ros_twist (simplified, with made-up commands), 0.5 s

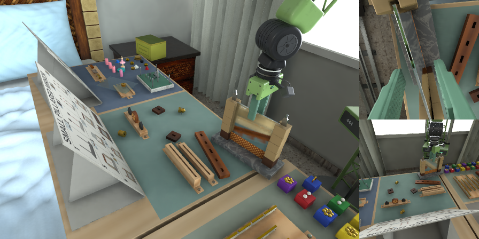R 671 90 165, 0 1 -100, 77 64 1, 39. Base. Camera 957 686 585, -6 -80 -59, -100 4 4

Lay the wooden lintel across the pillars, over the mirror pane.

twist: {linear: {x: 0.144, y: 0.006, z: 0.028}, angular: {x: 0.00, y: 0.01, z: -0.28}}
gripper: {position: 0.050}
cmd_vel: {linear: {x: 0.000, y: 0.000}, angular: {z: 0.000}}
